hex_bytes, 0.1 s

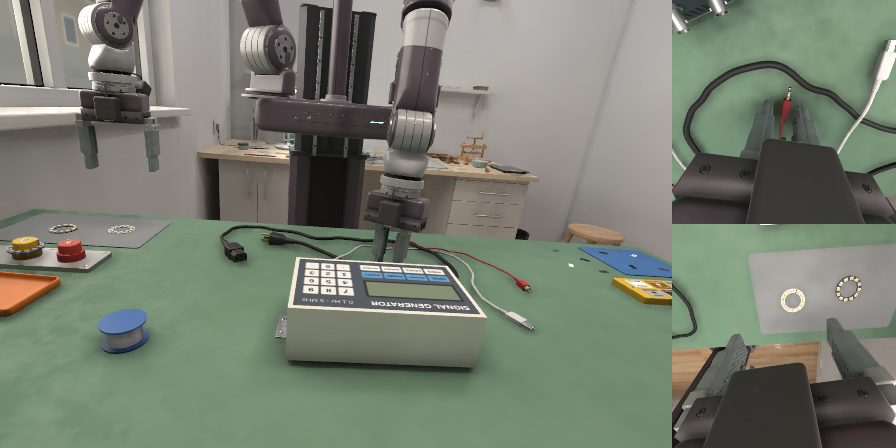R -384 131 648, 0 100 0, -99 0 -16, 94. L 109 253 551, -5 99 -9, -88 0 47, 25. Camera 266, 3 32 95, 100 -8 0

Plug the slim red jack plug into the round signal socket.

8008008008008008000008047FC8008027F7801FFF
